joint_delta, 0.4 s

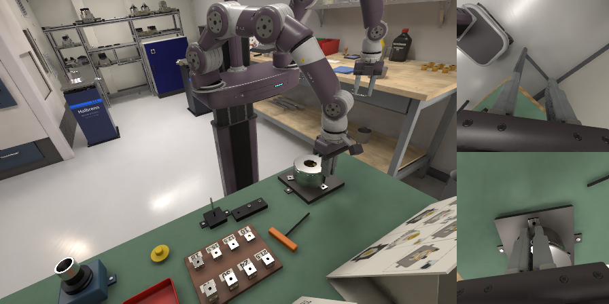R joints -24 48 37 59 1 36 -157, 490 5 945, 0 1 -100, 1 -100 -1, 9. L joints 40 21 17 122 -1 20 -91, 295 388 1061, -1 0 -100, 78 62 -1, 40. Torso joints 855. Base. Camera 874 -485 1420, -78 32 -54, 45 89 -12

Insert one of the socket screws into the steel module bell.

R498534501481489481512491 B500500500
